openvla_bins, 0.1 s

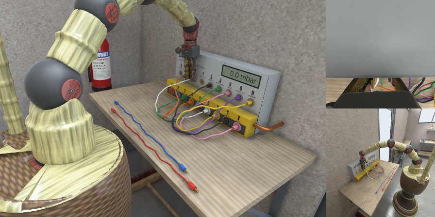R 152 -174 1232, 7 86 50, 59 37 -72, 20. Base. Camera 527, 4 -90 -43

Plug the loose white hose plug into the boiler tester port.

128 128 128 128 128 128 52 128 128 128
